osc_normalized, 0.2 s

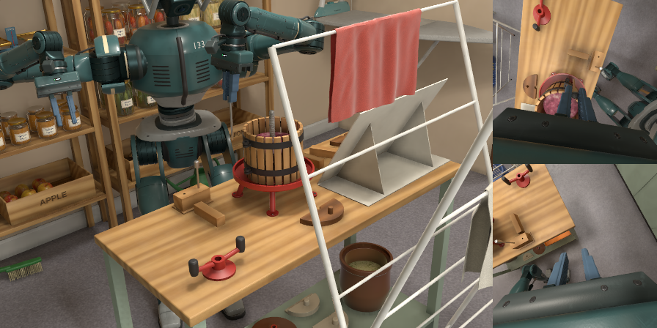R 343 -348 282, 40 7 -91, 18 -98 0, 26. L 470 68 331, 5 -13 -99, -90 -44 1, 13. Base. Camera 1794 -238 768, -88 23 -42, 27 96 -5

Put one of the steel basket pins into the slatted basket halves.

[0.000, 0.000, 0.000, 0.000, 0.000, 0.000, 0.52, 0.038, 0.095, -0.001, 0.008, -0.004, -0.050, 1.00, 0.000, 0.000, 0.000]
